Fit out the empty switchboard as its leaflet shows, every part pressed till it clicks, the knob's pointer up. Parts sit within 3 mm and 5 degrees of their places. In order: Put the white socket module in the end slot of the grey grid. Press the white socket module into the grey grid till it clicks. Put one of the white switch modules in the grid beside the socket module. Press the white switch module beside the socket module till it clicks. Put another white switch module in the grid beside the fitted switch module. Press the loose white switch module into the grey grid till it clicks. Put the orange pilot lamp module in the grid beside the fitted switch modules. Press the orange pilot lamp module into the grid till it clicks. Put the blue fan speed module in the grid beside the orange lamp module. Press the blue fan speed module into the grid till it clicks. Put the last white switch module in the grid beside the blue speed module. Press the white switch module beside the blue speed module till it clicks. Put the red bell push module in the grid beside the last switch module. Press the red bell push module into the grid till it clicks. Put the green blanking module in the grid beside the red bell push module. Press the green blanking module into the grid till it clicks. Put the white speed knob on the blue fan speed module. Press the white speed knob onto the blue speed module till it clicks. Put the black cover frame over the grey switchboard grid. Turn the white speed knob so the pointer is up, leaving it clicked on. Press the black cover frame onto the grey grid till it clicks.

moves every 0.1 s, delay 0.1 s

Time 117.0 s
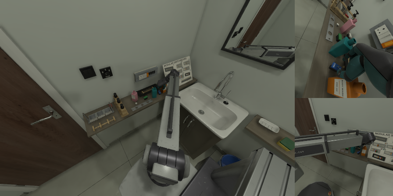C546 R533675448499598518400500492017t515522622i515573623m506537586r492532579l482533570e553624421

R499508500499501500500
R499516500498502500500
R499519500498502500500
R499517500
R499514500499500500500
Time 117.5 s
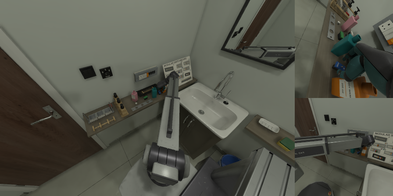C546 R533681448499599516400500494017t515522622i515573623m506537586r492532579l482533570e553628422

R499512500
R499508500
hold
hold
hold
R499501501t500504500i500492499
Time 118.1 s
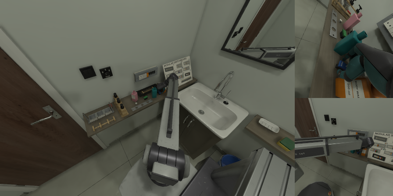C546 R533685448499599515400500494017t515522622i515573623m506537586r492532579l482533570e553633422

R499502501t500505500i501490499
Rt500505500i501493499
Rt500504500i500498500
Rt500504500
Rt500504500
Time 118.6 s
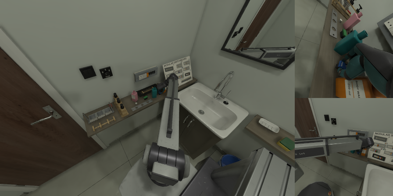C546 R533686448499599515400500494008t515528622i515565622m506537586r492532579l482533570e553633422

Rt500504500i500497500
R499498500t500499500i500499500
R500485498t501507498i501493499m500499499r500499498l501499500
R500470497500501500500t501515495i502486497m500498496r500499496l501499497
R497457498503503500500t502520492i503481494l502499496
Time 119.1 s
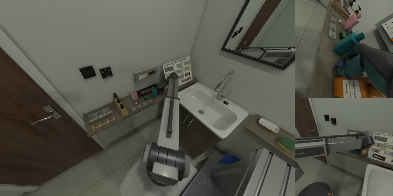C546 R533682447499599515400500494004t515530622i516563622m506536586r492531578l482532570e554631422

R493452500505505499500i503482495m500498496r500499496l502499496
R482454504507506500500t502521492i503480494m500498496r500499496l502499496
R469461507509505501500t502520493m500499496r500499496l501499496
R459469502508503502500m500499496r500499496l501499496
R454477494505502502500t502519493m500499496r500499496l501499496
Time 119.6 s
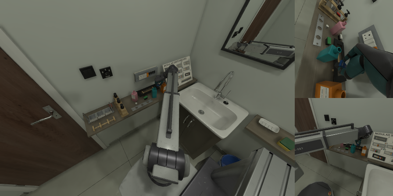C546 R524659449500596527400500502001t515532621i516563622m506533579r492530572l484530563e547612416

R451484488503501503500m500499496r500499496
R450489484501499504500m500499496r500499496l500500498
R449493482m501499496r500499496
R449494482499498503500
R449494482498498503500m500500497r500500496l500501499
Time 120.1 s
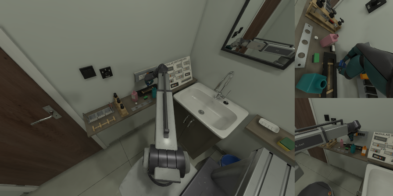C546 R498652442496595530400495502001t515532621i516563622m507532573r492528567l483530559e527607406

R450495483498498504500
R449497485499499504500
R448499487498499503500
R448504487497499502500
R450510486496500501500
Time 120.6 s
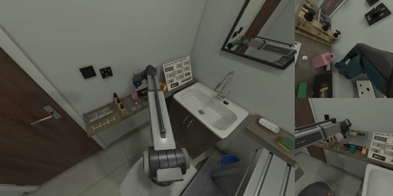C546 R471650434491596526400490500001t515532621i516563622m507532571r492528565l483531557e506606400

R454518483495500499500
R458526482494499497500
R464535483495499495500
R471541485496499495500
R479546488497500496500
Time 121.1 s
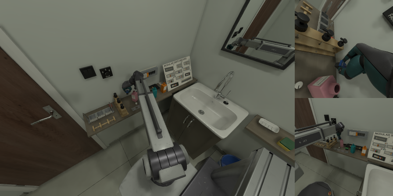C546 R448664424496598517400496500001t515532621i516563622m507532571r492528565l483531557e485614395

R486547492498500497500
R492541496
R497531499
R499519500
R500510500
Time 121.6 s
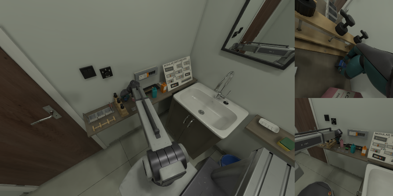C546 R443684421500599515400500500001t515532621i516563622m507532571r492528565l483531557e478631394

R500506500
R500505501t502514495i503484496m500500499l501500500
Rt501505499i501495499r500500499l501500500
Rt500499500i500501500m500500501r500500501l499500500
Rm500500501r500500501l500500501
Rt500499500r499500500
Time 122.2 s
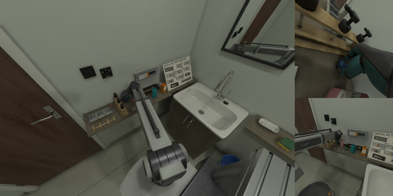C546 R443686421499599515400499500002t515531622i516565623m507532571r492528565l483530557e478634394

Rt500499500i500501500r500500499
Rt500497500i499503500
Rt500493500i499507501m500501503r500500503l500500502
Rt500494500i499506500m500502506r499501506l500500505
Ri500503500m500501506l500500507
Rt500499500m500500508l500501508
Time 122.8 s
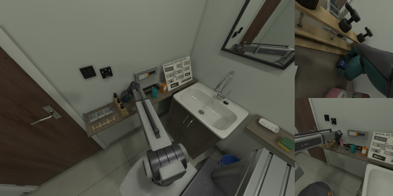C546 R443687421499599515400499500013t515524622i515571623m507533574r492528568l483530559e478634394

Rm499501507r500501503
Rr500501503
Rm500501503r500501503
Rm500501503r500501503l500501502
Rm500501503l500501502
Rr500501502l500501502
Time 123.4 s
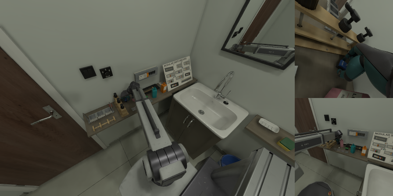C546 R443687421499599515400499500015t515523622i515571623m506535585r492531577l482532568e478634394

Rm500501501l500501503
hold
hold
R501500500
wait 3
R500488501501502500500t500496500i500505500
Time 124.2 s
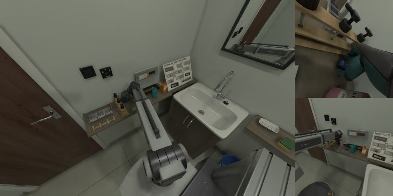C546 R444687421499599515400499500015t515523622i515571623m506536586r492532579l482533570e478634393

R501476500501505500500t500492500i500508500
R504473498499510499500t500489500i500511500
R506477498497515498500t500491500i500508500
R506483499496517498500
R505487500495517498500
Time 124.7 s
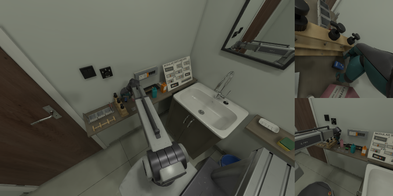C546 R446676420504599513402501517032t515512622i515583623m506536587r492532579l482533570e479625389

R504490500495517499500
R503492500495518499500
R503493501495518499500
R502494502495517499500
R501495502496517500500
